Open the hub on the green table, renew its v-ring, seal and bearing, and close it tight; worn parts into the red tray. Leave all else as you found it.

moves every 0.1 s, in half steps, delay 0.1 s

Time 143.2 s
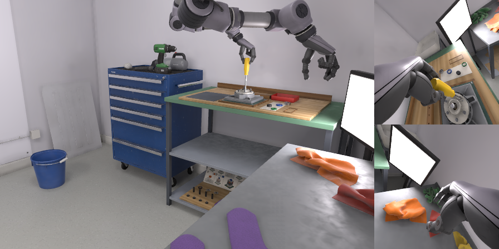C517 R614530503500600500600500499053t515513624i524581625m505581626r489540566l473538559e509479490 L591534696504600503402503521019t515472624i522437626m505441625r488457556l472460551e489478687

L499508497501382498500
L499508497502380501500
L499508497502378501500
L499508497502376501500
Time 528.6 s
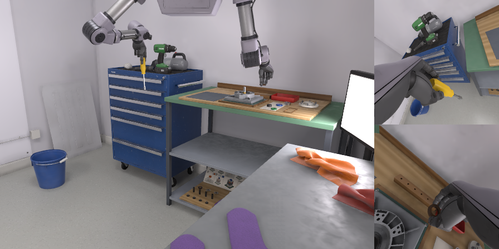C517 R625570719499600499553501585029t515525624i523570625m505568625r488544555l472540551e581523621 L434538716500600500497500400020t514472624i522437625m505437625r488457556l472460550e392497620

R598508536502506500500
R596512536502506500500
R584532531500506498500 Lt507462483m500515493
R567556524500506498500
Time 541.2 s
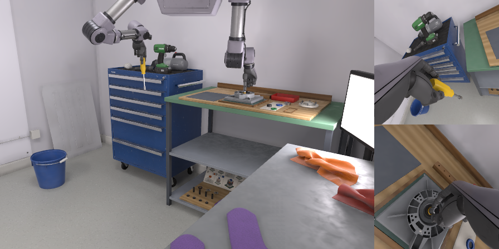C517 R594577707484594470544534583003t512534624i522560625m505544566r488542558l473539553e562525625 L434538716500600500497500400020t515473624i522437625m505438625r488457556l472460550e392497620

Ri500501500
Rt501501499i500502500
Rt501500499i500504500
Rt502494499i501507500m500500503r500499502l500499502
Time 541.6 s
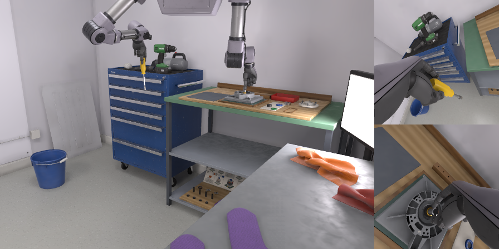C517 R594576707484594470544534583007t512530624i522562625m505544566r488542559l473539553e562525626 L434538716500600500497500400020t515473624i522437625m505438625r488457556l472460550e392497620

Rt503491500i501508500m500500505r500499504l500499504
Rt503491500m500500506r500499505l500499504
Rt501496501m500500505r500499504l500500504
Rt500500501
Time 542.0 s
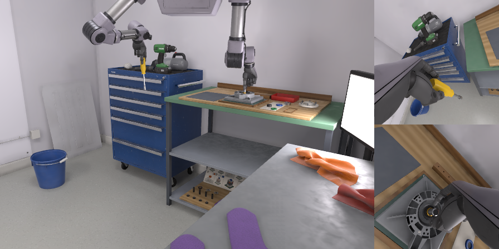C517 R594576707484594470544534583020t515522624i523570625m505544571r489541563l473538557e562525626 L434538716500600500497500400020t515473624i522437625m505438625r488457556l472460550e392497620

Rm500500502r500500502
Rt500501500
hold
hold
R498504496517500491500t500499500i500501501
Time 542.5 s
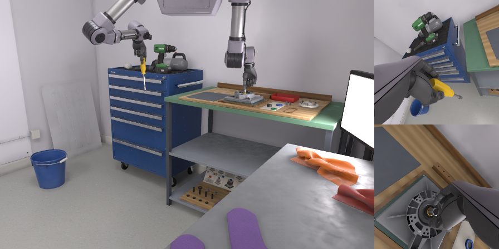C517 R594577707484594470544534583020t515522624i523571625m505544574r489540566l473538559e562525626 L434538716500600500497500400020t515473624i522437625m505438625r488457556l472460550e392497620

R496510492535500482500
R493514484541500478500
R493514488541500480500
R496512494527500488500
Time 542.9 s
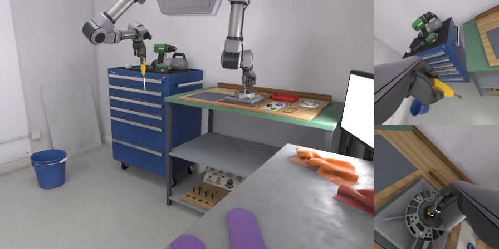C517 R594579706496600492546509588021t515521624i523572626m505544574r489540566l473538559e557525615 L434538716500600500497500400020t515473624i522437625m505438625r488457556l472460550e392497620

R498516498510500495500
R500516502
R498518500
Rm500500501
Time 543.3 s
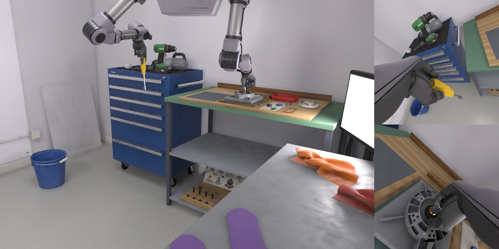C517 R594582706500600500546500589021t515521624i523572626m505544574r489540566l473538559e554525609 L434538716500600500497500400020t515473624i522437625m505438625r488457556l472460550e392497620

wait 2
Rt500504500i499496500
Rt500505500i499494500
hold
Rt500501500i499493499
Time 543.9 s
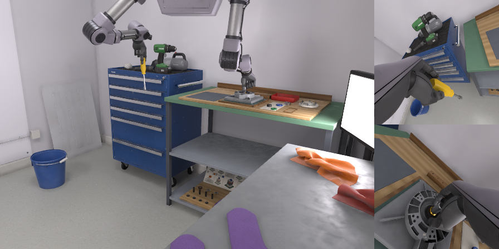C517 R594582707500600501546499589018t515524624i522570626m505544574r489540566l473538559e554525609 L434538716500600500497500400020t515473624i522437625m505438625r488457556l472460550e392497620

Rt500499500i499492499
Rt501501500i500497499
Rt501506499i500494498m500500498r500500499l500500499
R496508496m500500497r500500497l500500498
